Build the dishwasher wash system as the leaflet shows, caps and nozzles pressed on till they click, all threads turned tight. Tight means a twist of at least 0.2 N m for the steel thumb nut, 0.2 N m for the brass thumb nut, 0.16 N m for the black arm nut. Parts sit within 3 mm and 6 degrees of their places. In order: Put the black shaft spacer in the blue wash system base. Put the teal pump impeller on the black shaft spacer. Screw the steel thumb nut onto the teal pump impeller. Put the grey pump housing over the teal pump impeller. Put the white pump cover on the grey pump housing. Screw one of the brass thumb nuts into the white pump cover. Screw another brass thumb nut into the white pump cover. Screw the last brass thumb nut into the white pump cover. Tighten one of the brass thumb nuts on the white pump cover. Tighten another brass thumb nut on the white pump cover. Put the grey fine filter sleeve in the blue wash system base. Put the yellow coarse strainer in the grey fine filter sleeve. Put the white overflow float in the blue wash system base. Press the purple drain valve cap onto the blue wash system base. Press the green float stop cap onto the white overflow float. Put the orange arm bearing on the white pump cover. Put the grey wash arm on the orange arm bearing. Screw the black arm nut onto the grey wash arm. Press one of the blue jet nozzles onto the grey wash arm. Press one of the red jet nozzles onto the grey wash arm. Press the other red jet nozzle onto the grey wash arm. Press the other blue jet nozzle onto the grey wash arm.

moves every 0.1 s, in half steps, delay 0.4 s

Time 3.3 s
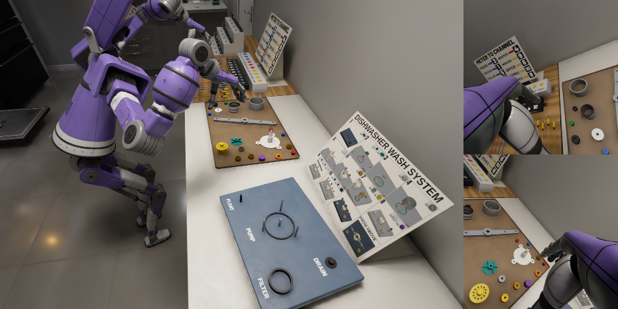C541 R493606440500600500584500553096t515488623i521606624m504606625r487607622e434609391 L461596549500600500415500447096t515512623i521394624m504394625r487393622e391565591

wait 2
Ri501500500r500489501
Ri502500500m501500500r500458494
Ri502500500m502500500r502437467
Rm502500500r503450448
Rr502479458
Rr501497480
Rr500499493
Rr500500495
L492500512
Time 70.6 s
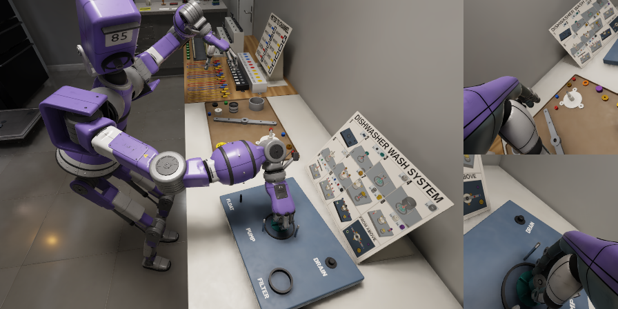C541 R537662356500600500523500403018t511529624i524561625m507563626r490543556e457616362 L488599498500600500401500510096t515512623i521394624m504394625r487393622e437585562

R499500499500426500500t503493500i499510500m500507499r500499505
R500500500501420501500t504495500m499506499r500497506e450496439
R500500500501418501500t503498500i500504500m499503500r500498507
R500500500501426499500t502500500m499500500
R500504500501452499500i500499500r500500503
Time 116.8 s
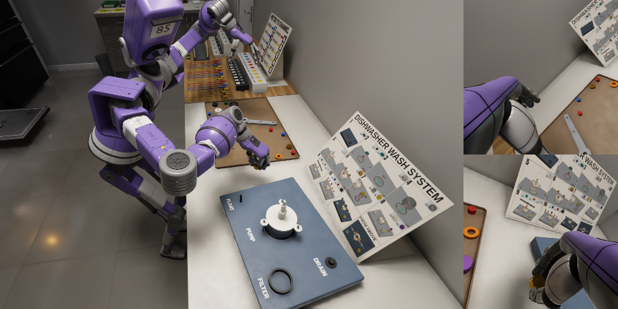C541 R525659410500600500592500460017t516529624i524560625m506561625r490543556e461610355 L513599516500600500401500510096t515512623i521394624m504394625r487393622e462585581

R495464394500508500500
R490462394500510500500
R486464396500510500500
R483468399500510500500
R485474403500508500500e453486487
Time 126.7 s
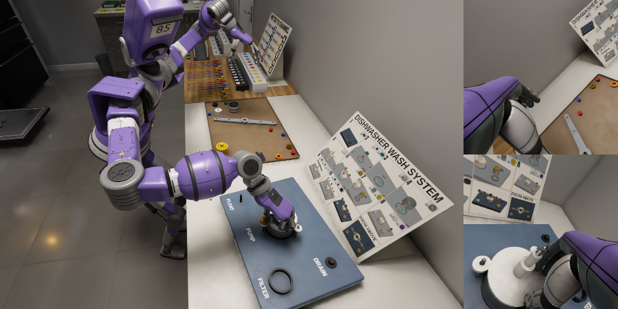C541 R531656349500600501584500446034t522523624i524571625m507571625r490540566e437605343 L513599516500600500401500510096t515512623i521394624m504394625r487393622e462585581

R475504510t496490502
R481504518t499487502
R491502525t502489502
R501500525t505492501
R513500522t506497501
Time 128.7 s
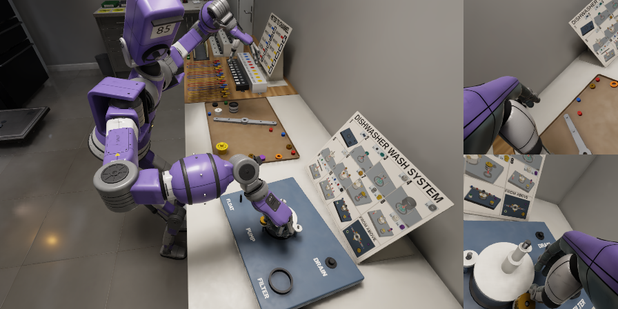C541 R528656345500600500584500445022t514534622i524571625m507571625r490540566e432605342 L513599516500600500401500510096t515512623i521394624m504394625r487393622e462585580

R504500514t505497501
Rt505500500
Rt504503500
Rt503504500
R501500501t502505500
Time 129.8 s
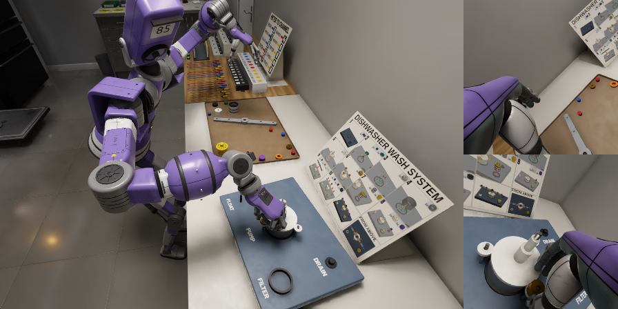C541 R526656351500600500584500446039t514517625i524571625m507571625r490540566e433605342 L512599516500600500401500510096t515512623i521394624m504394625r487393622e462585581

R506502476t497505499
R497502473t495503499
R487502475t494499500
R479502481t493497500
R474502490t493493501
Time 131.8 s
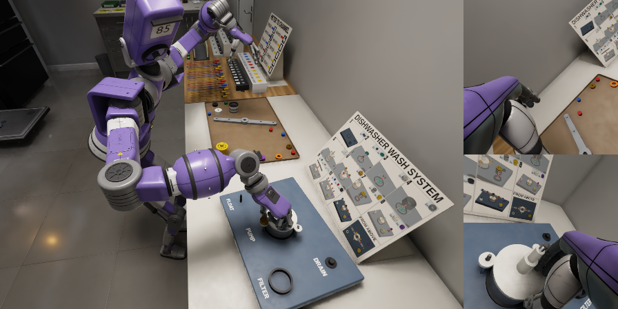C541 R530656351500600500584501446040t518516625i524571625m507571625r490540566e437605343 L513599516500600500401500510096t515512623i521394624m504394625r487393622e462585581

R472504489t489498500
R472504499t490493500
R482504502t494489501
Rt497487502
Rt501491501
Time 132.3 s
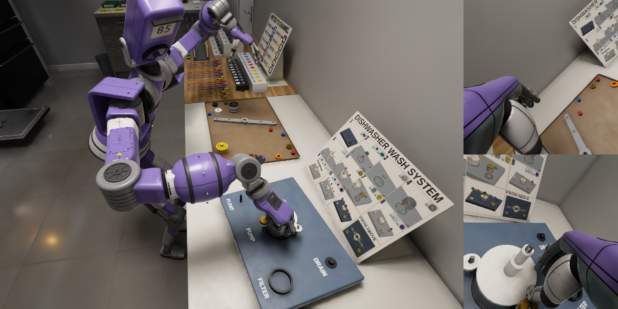C541 R529656346500600500584500445023t518533623i524571625m507571625r490540566e433605342 L513599516500600500401500510096t515512623i521394624m504394625r487393622e462585581

R499500501t503493501
Rt504494501i500501500m500501500
R496498496t505496501
R494492492t505499501i500501500
R496476496500498500500t505501500
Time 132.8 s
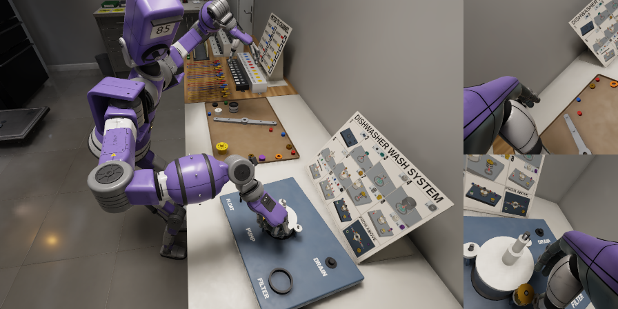C541 R526656346500600500584500446035t509521624i524571625m507571625r490540566e431605341 L513599516500600500401500510096t515512623i521394624m504394625r487393622e462585581

R497456506500496500500t502504500
R499438526500490500500
R497430548500484500500t499503500
R498442571500478500500
R501460586500470500500
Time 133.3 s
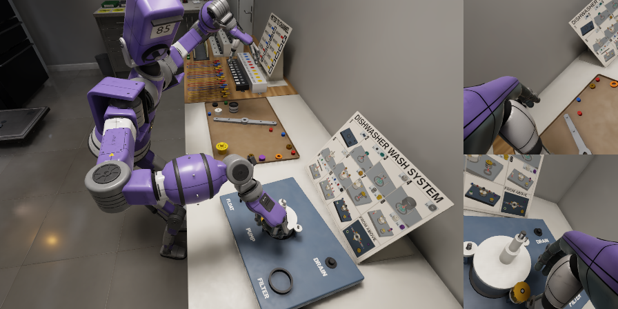C541 R525653345500600500585500447039t515518625i524572625m507572625r490540566e430604341 L513599516500600500401500510096t515512623i521394624m504394625r487393622e462585581

R511490590499468501500e529492507
R524512591500466500500
R529524590501466501500
R527528593501464501500
R524526596500466500500
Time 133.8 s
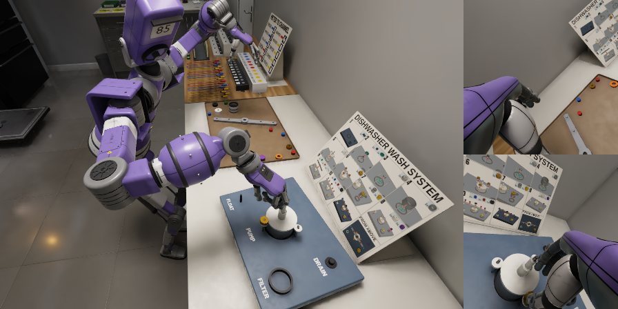C541 R525638362500600500594499465036t515521625i524572625m507572625r490540566e434601342 L513599516500600500401500510096t515512623i521394624m504394625r487393622e462585581

R520526598501468499500
R513526600501468499500e549506523
R510526600500468500500e547504523
R503524599500468500500e547508526
R497524602500468500500
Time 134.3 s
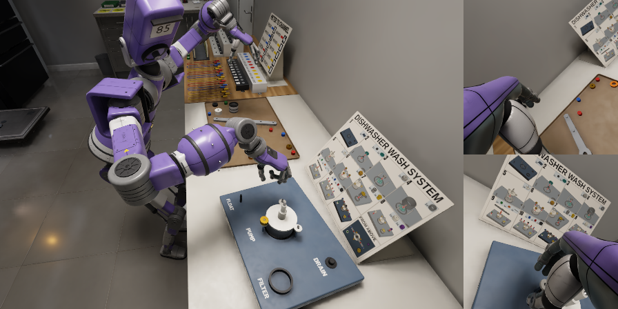C541 R531644385500600499600500493036t515521625i524572625m507572625r490540566e444603345 L513599516500600500401500510096t515512623i521394624m504394625r487393622e462585581

R490528601501468501500
R486524600503470500500
R477526598501470499500
R471526595500470500500e537514533
R465526587500470500500e531510531
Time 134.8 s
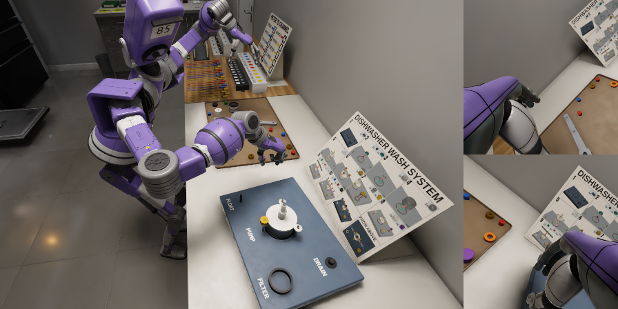C541 R533652415500600499597500525036t515521625i524572625m507572625r490540566e460607354 L513599516500600500401500510096t515512623i521394624m504394625r487393622e462585580

R459528582500470500500e527512527
R464530564501476501500
R473524543503484500500
R486514522
R493504507500498500500
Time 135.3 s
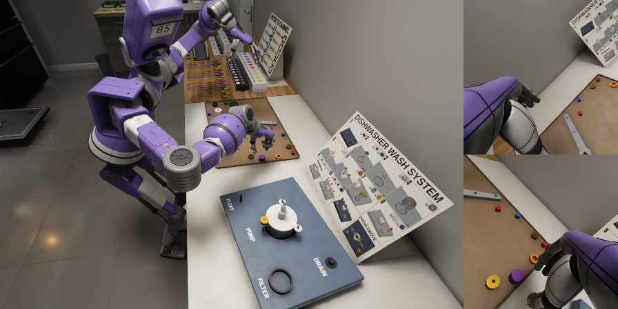C541 R526659440500600499586500552036t515521625i524572625m507572625r490540566e469611362 L513599516500600500401500510096t515512623i521394624m504394625r487393622e462585581

hold
R500500500
R501506499
R501528499
R501552499
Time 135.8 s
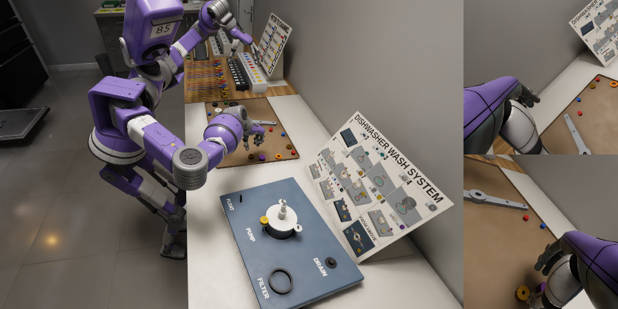C541 R521663448500600500580500560036t515521625i524572625m507572625r490540566e471613364 L513599516500600500401500510096t515512623i521394624m504394625r487393622e462585581

R499558499
R499550499
R499538499
R500526500
hold
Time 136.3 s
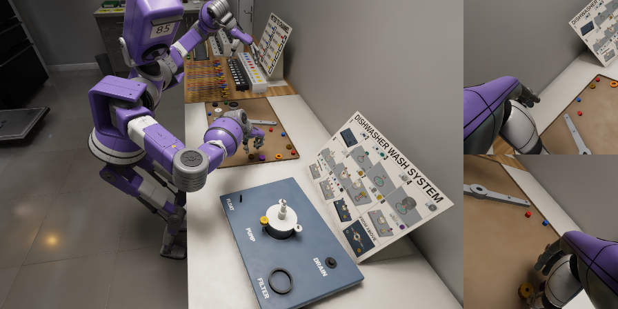C541 R521669448500600500580500560036t515521625i524572625m507572625r490540566e470616365 L513599516500600500401500510096t515512623i521394624m504394625r487393622e462585581

R500504500
hold
hold
Rt500506500i500495500m500495500
hold
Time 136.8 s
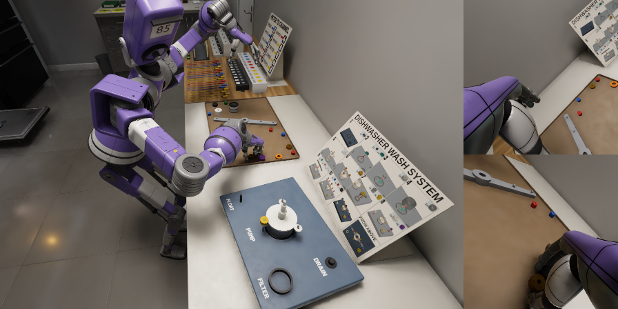C541 R521677448500600500580500560036t515521625i524572625m507572625r490540566e469621365 L513599516500600500401500510096t515512623i521394624m504394625r487393622e462585581

Ri500495500m500495500
Rt500507500i500495500m500495500
Rt500507500i500495500m500495500
Rt500507499i500495500m500495500
Rt500508499i500495500m500494500
Rt501504499i500499500m500499500
Rt501509498i499497499m500498499r500500499
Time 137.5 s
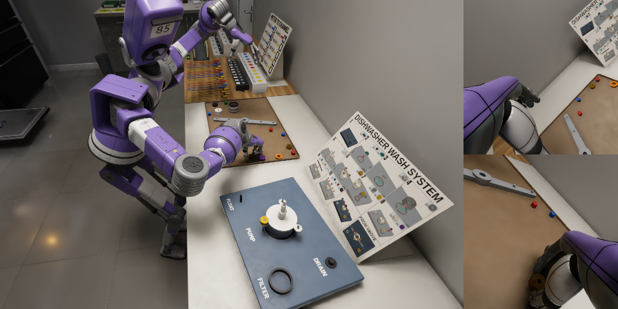C541 R521677448500600500580500560024t515526625i524565626m507565626r490540566e470621365 L512599516500600500401500510096t515512623i521394624m504394625r487393622e462585581

Rt501514496i499495498m499496497r500500497
Rt502516496i499494498m499494497
Rr500500497
Rt502515496i499493498m500494498r500500497
hold
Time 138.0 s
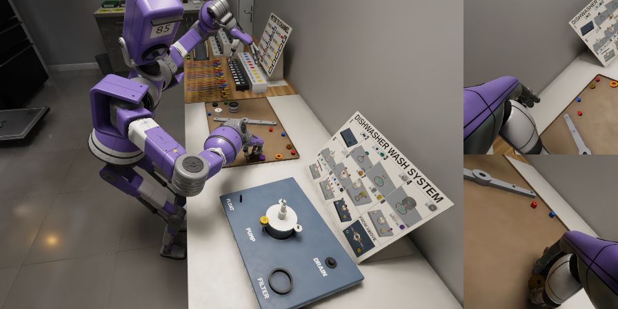C541 R521677448500600500580500560019t515528625i524562626m507562626r490540565e470621365 L512599516500600500401500510096t515512623i521394624m504394625r487393622e462585581

R500500500r500500497
R500496500
R504482496r500501497e501482496
R509460490500502500500
R519450469500506500500
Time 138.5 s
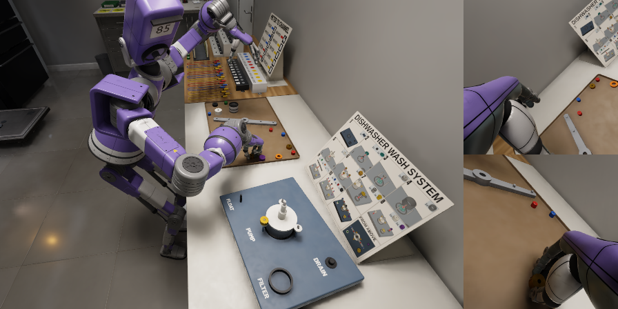C541 R520677448500600500580500560017t514530625i524562626m506562625r490540560e470621365 L513599516500600500401500510096t515512623i521394624m504394625r487393622e462585581

R532450443500512500500r500501499
R541452421500516500500
R540456410500518500500
R534458405500518500500
R527460401500518500500e460474467
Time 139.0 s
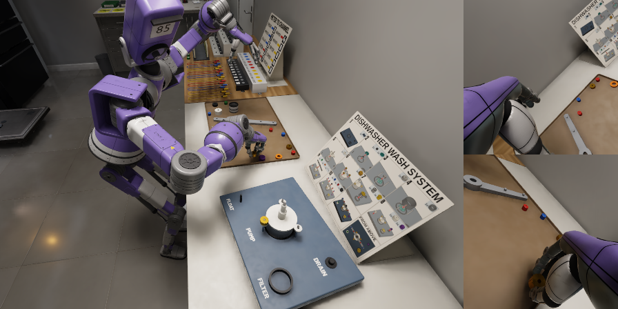C541 R525668441500600500583500556017t514530625i524562626m506562625r490542557e468615362 L513599516500600500401500510096t515512623i521394624m504394625r487393622e462585581

R520460397500520500500e456472466
R513462396500520500500e456474469
R508462398500520500500
R507460399500520500500
R513460399499522501500
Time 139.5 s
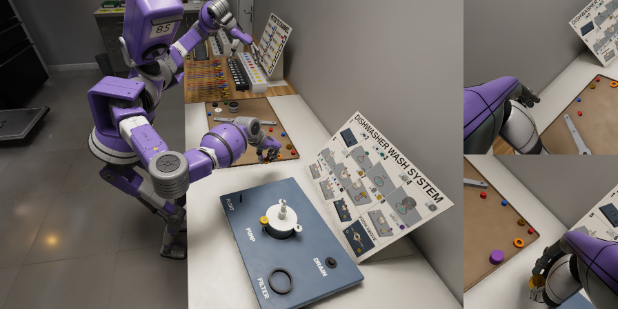C541 R533657415500600500591500541017t514530625i524562626m506562625r490542556e457608352 L513599516500600500401500510096t515512623i521394624m504394625r487393622e462585581

R520462400499520501500
R526462402500520500500
R527460401499520499500
R525462399499520499500e496486499
R526462402500520500500e506482503
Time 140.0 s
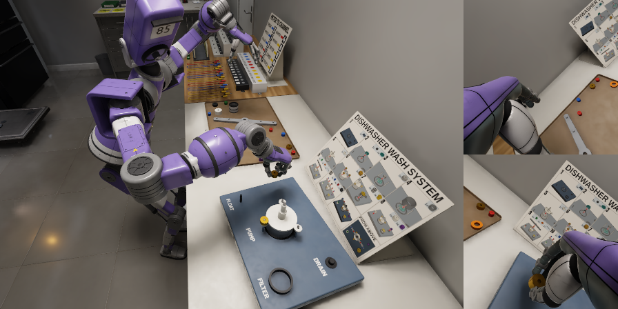C541 R536646387499600500597501523017t514530625i524562626m506562625r490542556e447604346 L513599516500600500401500510096t515512623i521394624m504394625r487393622e462585581

R527478404500520500500i498492497r500501499e507486504
R527504404497520500500
R522524418499516499500
R515536438499512499500
R509530463499508499500
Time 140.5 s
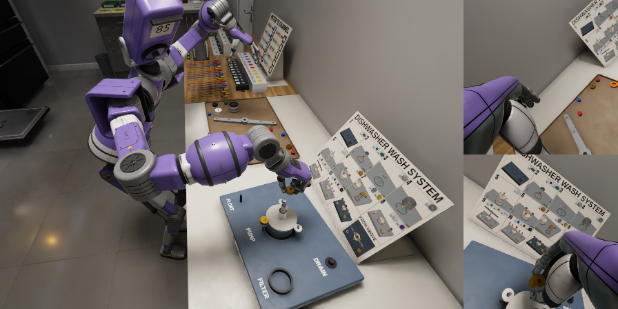C541 R543637360500600501600500505017t514530625i524562625m506562625r490543556e447600346 L513599516500600500401500510096t515512623i521394624m504394625r487393622e462585581

R505514486
R501504499
hold
hold
R499520501
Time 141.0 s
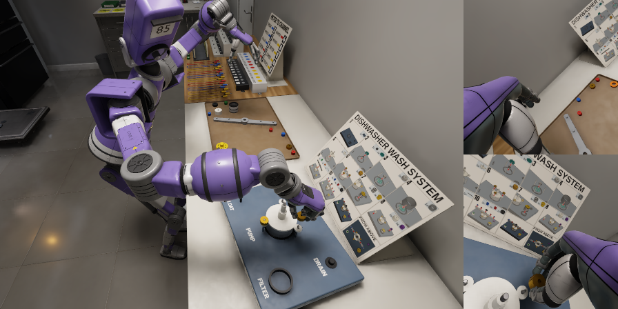C541 R547643346500600500600500495017t514530625i524562625m506562625r490543556e449602347 L513599516500600500401500510096t515512623i521394624m504394625r487393622e462585581

R500538503
R499542501
R500532500
R500522500
R500514500
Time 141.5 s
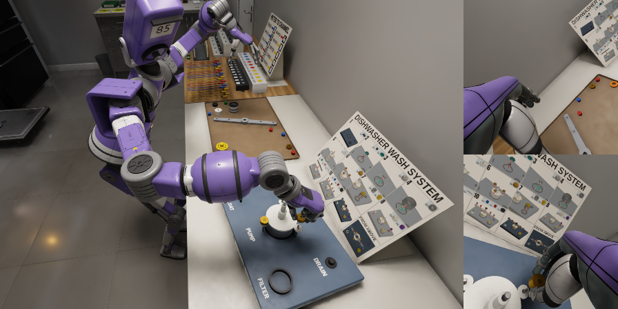C541 R547647347500600500600500495017t514530625i524562625m506562625r490543556e449604347 L513599516500600500401500510096t515512623i521394624m504394625r487393622e462585581

R500510500
R500510500
hold
hold
hold
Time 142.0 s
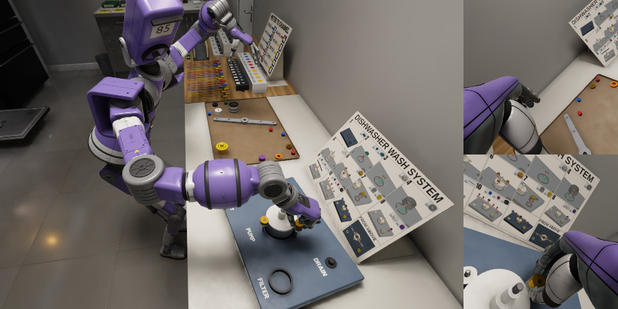C541 R547653347500600500600500495017t514530625i524562625m506562625r490543556e448606347 L513599516500600500401500510096t515512623i521394624m504394625r487393622e462585581

R500504500
R500508500
hold
hold
hold
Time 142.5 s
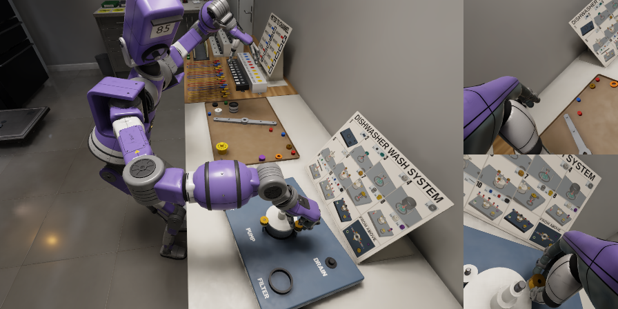C541 R547654347500600500600500495017t514530625i524562625m506562625r490543556e448606347 L513599516500600500401500510096t515512623i521394624m504394625r487393622e462585581

hold
R504502501t501511497i499494498m500495498
R508502500t500504499i500498499m500498499
R511504499t501500500i500501500m500501500
R516506501t501500500i500503501m500503501
R519506509t500501500i500504501m500504501
R518504516t500503499i500504500m500504500
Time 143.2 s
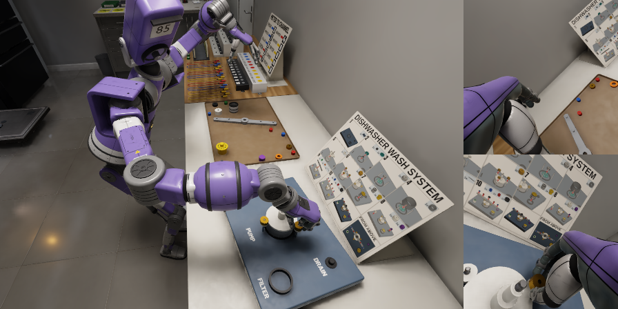C541 R547655346500600500600500495018t514528625i524561625m506561625r490543556e449607348 L512599516500600500401500510096t515512623i521394624m504394625r487393622e462585581

R522502517t501503499i500506500m500506500r500499502
R525502514t503504498i500506500m500506500r500499505
R529502504t504508498r500497506
R527500494t503512498i500502500r500498507
R520500483t500514498r500499505
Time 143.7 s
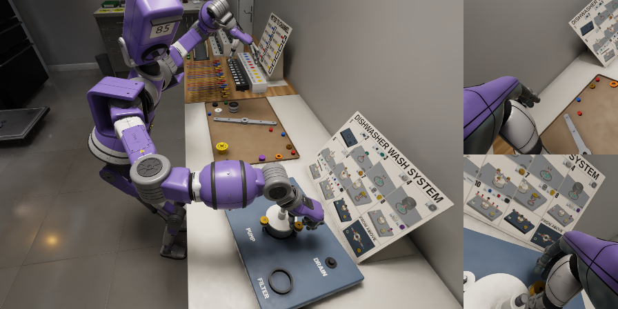C541 R550656348500600500600500495033t511517626i524565625m506566625r490543556e452607349 L512599516500600500401500510096t515512623i521394624m504394625r487393622e462585581

R513500474t496513498
R503500470t494509499r500500502
R493500472t491504500
R482502478t492498501
R475504486t493494501e479494484
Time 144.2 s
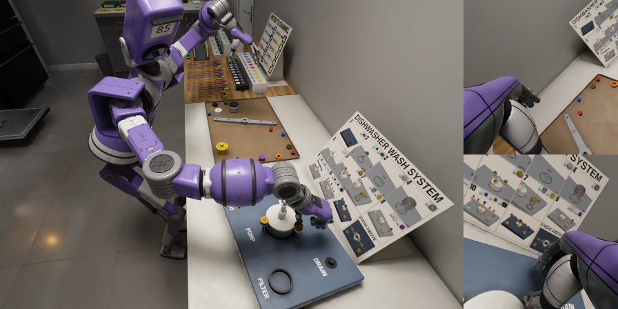C541 R556656348500600500600500495033t522523624i524571625m506571626r490540565e458608352 L513599516500600500401500510096t515512623i521394624m504394625r487393622e462585581

R474504496t495489502
R473504506t498486503
R480504517t502485503
R489502525t505488502
R499500526t507493501
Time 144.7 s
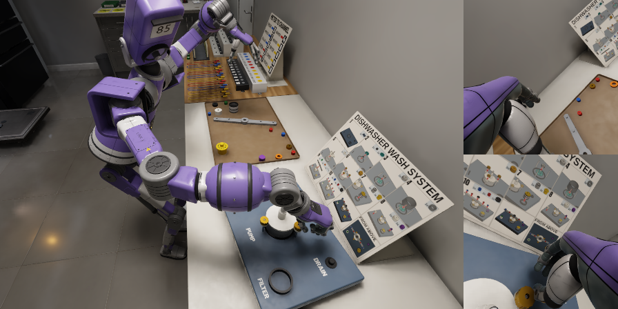C541 R553656343500600500600500495020t512535622i524571625m506571626r490540566e456607351 L513599516500600500401500510096t515512623i521394624m504394625r487393622e462585581

R508500524t506498500
R517500517t506501500
R522500509t504504500
R523500499t502505500
R521500492t500507499
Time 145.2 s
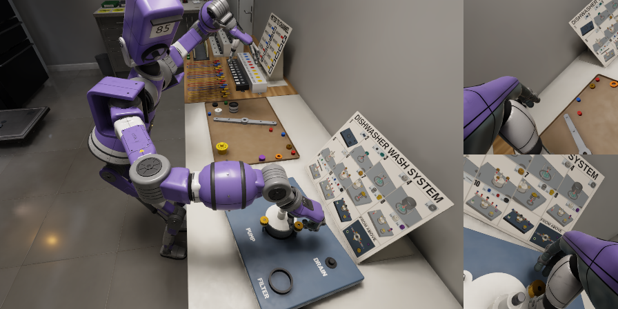C541 R551656348500600500600500495040t513515625i524571625m506571626r490540566e452607349 L512599516500600500401500510096t515512623i521394624m504394625r487393622e462585581

R516500482t498508499
R510502477t495509499
R501502472t492508499
R493502469t490508499
R483502471t488503500
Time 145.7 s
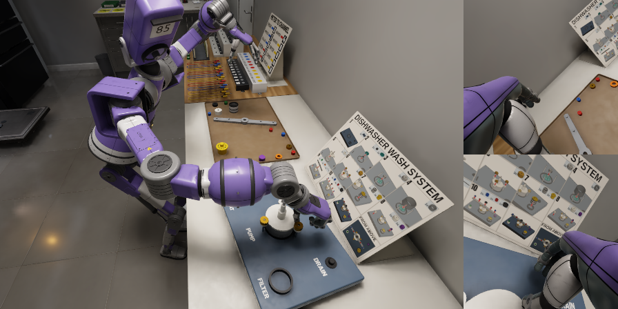C541 R556656348500600500600500495038t522518625i524571625m506571626r490540566e458607352 L513599516500600500401500510096t515512623i521394624m504394625r487393622e462585581

R475504480t487496501
R471506493t490491501
R472506504t494486502
R478504515t499486502
R487502521t503489502
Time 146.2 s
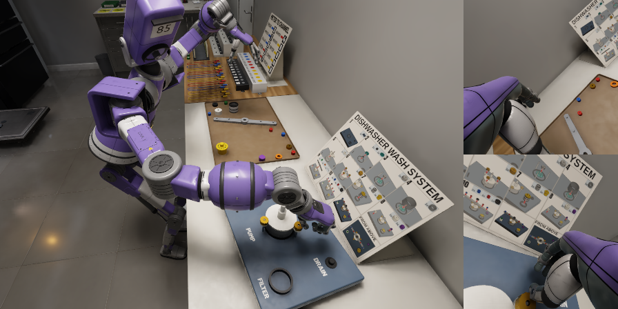C541 R554655343501600500600499495020t515535622i524571625m506571626r490540566e456607351 L513599516500600500401500510096t515512623i521394624m504394625r487393622e462585581

R494500516t505494501
Rt506498501
Rt506500501
Rt507501501
Rt508502500
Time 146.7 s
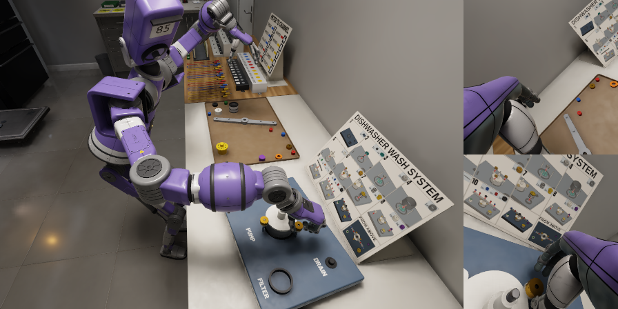C541 R550656346500600500600500495037t509518624i524571625m506571626r490540566e451608349 L513599516500600500401500510096t515512623i521394624m504394625r487393622e462585581

R506500511t508503500
R511502518t506504499
R518502516t503505499e519494509
R522500509t502506499
R523500499t500506499
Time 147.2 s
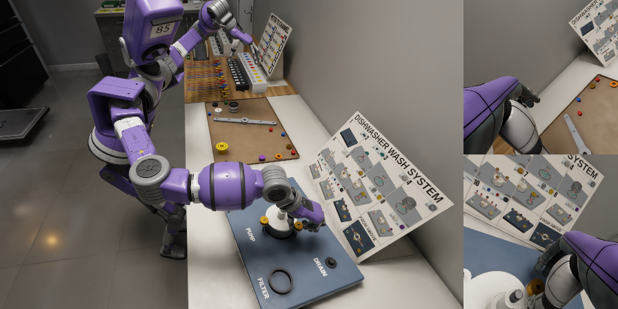C541 R550656346500600500600500495038t515518625i524571625m506571626r490540566e451607349 L512599516500600500401500510096t515512623i521394624m504394625r487393622e462585581

R521500492t498505500
R515500484t496505500
R509502478t494503500
R500502473t492501500
R490502472t491498500
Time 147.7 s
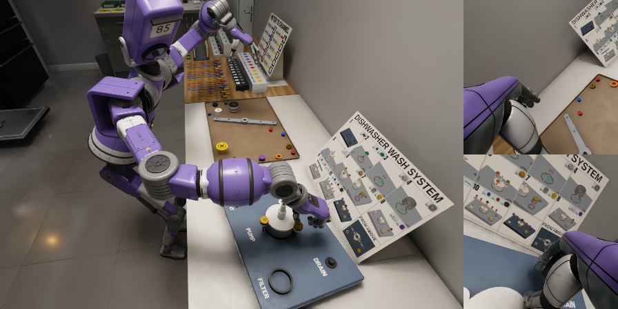C541 R555656349500600500600500495034t521522624i524571625m506571626r490540566e456607351 L513599516500600500401500510096t515512623i521394624m504394625r487393622e462585581

R480504474t490495500
R474504484t491490501
R471504496t494487502
R473504506t499485502
R483502517t502490501
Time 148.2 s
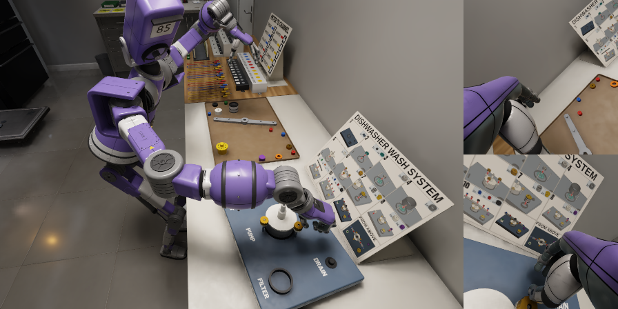C541 R556655344501600500600499495022t515533622i524571625m506571626r490540566e457607352 L513599516500600500401500510096t515512623i521394624m504394625r487393622e462585581

R490502523t504494501
R498500523t504498501
R508500521t505501500
R517500517t506502500
R522500512t505505500
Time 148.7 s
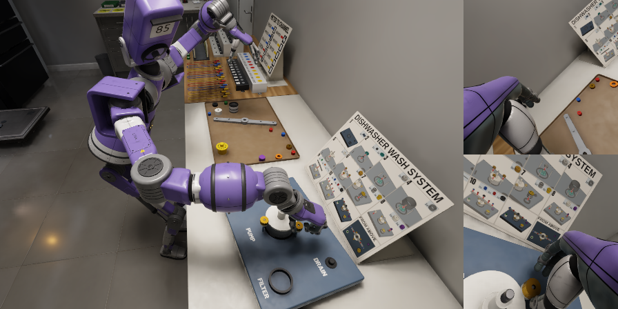C541 R550656346500600500600500495039t510517624i524571625m506571626r490540566e451607349 L513599516500600500401500510096t515512623i521394624m504394625r487393622e462585581

R524500500t503507500
R522500493t500509499
R516500482t498510499
R511502475t496510499
R501502472t493508499
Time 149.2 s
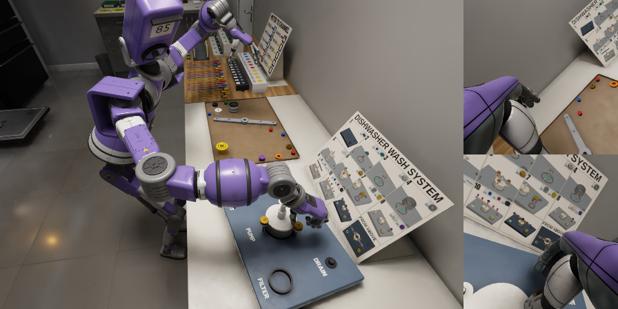C541 R553656350500600500600500495041t517515625i524571625m506571626r490540566e454607350 L512599516500600500401500510096t515512623i521394624m504394625r487393622e462585581

R491502471t490505499
R480502474t490499500
R473504482t491494501
R473504494t493489502
R473504506t497486502e475492483
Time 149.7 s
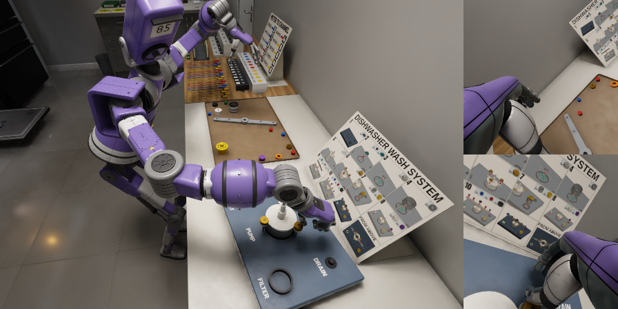C541 R556656345500600500600500495024t520532623i524571625m506571626r490540566e458608353 L513599516500600500401500510096t515512623i521394624m504394625r487393622e462585581

R480504517t501486502
R488502522t504489501
R500500524t506494501
R508500524t506498501
R515500516t505502501
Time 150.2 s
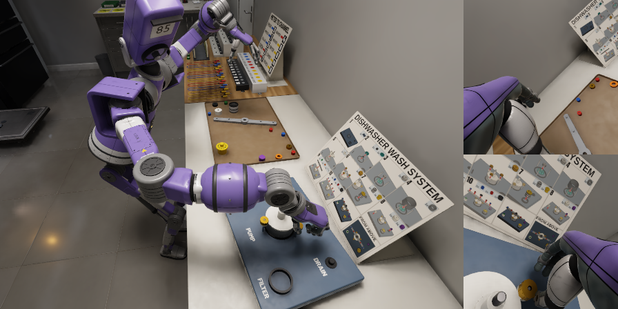C541 R550656344500600500600500495033t507522624i524571625m506571626r490540566e452607349 L513599516500600500401500510096t515512623i521394624m504394625r487393622e462585581

R520500510t505505500
R524500500t503507500
R524502492t501509499
R516502482t498510499
R509502475t496509499
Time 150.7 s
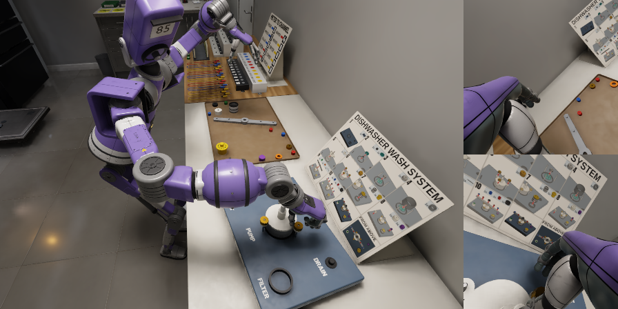C541 R553656349500600500600500495042t516514625i524571625m506571626r490540566e454607350 L512599516500600500401500510096t515512623i521394624m504394625r487393622e462585581

R500500470t493507499
R490502469t491503499
R480504474t490498500
R475504483t492493501
R471504496t494489502
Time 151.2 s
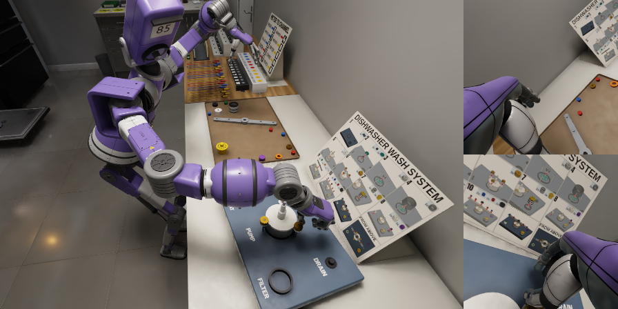C541 R557656347500600500600500495027t521528624i524571625m506571626r490540566e458607353 L513599516500600500401500510096t515512623i521394624m504394625r487393622e462585581

R473504506t498486502
R480504517t502486502
R486502522t505489502
Rt506495501
R499502504t506499501
